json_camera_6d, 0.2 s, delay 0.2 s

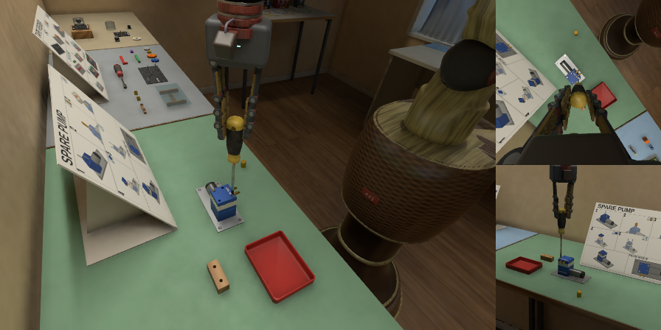R -23 -72 489, -7 75 65, 99 15 -7, 31. Camera 533, 6 -75 -66
{"arm": {"position": [-0.023, -0.072, 0.489], "rotation": [0.150, -0.639, 0.755, 0.986, 0.148, -0.071], "gripper": 0.031}}

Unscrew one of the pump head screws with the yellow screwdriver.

{"arm": {"position": [-0.023, -0.069, 0.491], "rotation": [0.046, -0.651, 0.757, 0.997, 0.079, 0.007], "gripper": 0.000}}
